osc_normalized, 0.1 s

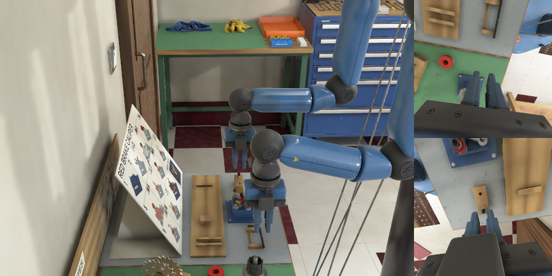R 417 -163 81, 0 0 -100, 100 -1 0, 17. L 398 231 141, 0 0 -100, -100 1 0, 16. Base. Camera 556 1164 881, -2 -88 -47, -100 3 -1

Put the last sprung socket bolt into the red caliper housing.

[0.000, 0.000, -0.051, 0.000, 0.000, 0.000, 0.64, 0.000, 0.000, 0.000, 0.000, 0.000, 0.000, 0.67, 0.000, 0.000, 0.000]
